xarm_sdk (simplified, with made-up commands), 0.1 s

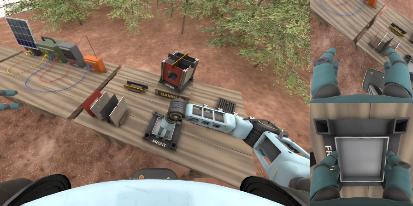R 366 -50 37, 6 16 -99, 94 -34 1, 106, tips 19 -59 131, 19 63 131, -19 64 131, -19 -60 131. L 271 442 381, 58 14 -80, 32 -95 6, 112, tips 19 66 131, 19 -66 131, -19 -66 131, -19 66 131. Base. Camera 125 2 596, 60 0 -80, 1 -100 0
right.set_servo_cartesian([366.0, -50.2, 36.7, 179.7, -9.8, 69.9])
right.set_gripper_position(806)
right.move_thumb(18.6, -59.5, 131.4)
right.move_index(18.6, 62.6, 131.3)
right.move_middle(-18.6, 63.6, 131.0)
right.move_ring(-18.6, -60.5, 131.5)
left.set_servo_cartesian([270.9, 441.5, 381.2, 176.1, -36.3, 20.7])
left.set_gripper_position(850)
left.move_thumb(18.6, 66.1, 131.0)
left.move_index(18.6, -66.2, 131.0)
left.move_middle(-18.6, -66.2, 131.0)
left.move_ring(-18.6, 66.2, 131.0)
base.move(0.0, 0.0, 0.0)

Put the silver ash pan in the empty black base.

right.set_servo_cartesian([365.8, -50.3, 45.8, 180.0, -9.9, 69.9])
right.set_gripper_position(809)
right.move_thumb(18.6, -61.5, 131.4)
right.move_index(18.6, 64.7, 131.2)
right.move_middle(-18.6, 65.7, 131.0)
right.move_ring(-18.6, -62.5, 131.5)
left.set_servo_cartesian([271.1, 441.3, 381.4, 176.1, -36.3, 20.7])
